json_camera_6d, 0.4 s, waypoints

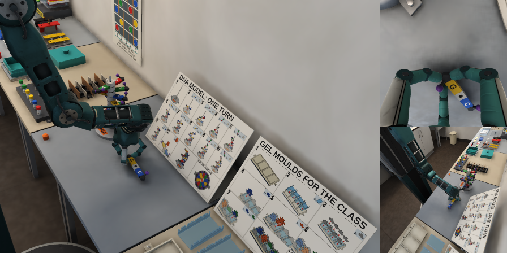R -234 123 1451, -7 80 59, 84 37 -40, 19, tips 0 -13 135, 19 11 136, -16 9 136. Base. Camera 1016, 8 -79 -61
{"arm": {"position": [-0.234, 0.123, 1.451], "rotation": [0.542, -0.466, 0.699, 0.837, 0.368, -0.404], "gripper": 0.019, "thumb": [0.000, -0.013, 0.135], "index": [0.019, 0.011, 0.136], "middle": [-0.016, 0.009, 0.136]}, "base": [0.000, 0.000, 0.000]}

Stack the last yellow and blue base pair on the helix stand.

{"arm": {"position": [-0.223, 0.031, 1.428], "rotation": [0.632, -0.423, 0.650, 0.772, 0.417, -0.479], "gripper": 0.004, "thumb": [0.000, -0.012, 0.135], "index": [0.015, 0.009, 0.134], "middle": [-0.011, 0.006, 0.132]}, "base": [0.000, 0.000, 0.000]}
